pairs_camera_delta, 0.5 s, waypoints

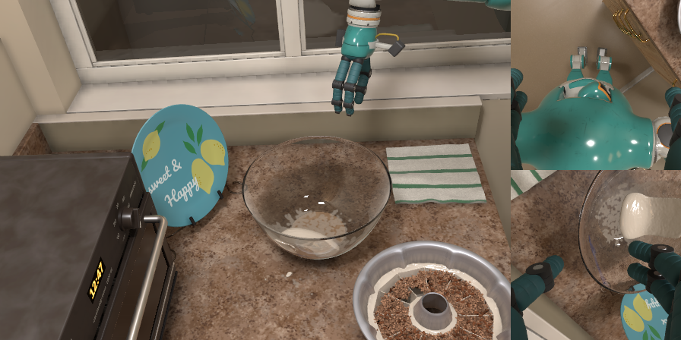R 187 -133 1065, -6 90 43, -50 35 -79, 60, tips 0 -39 146, 12 38 146, -12 38 146. L 560 91 527, 11 74 66, -64 -46 62, 126, tips 0 75 145, 12 -74 147, -12 -74 147. Camera 1778, -11 -74 -66

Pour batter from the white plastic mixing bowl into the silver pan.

done
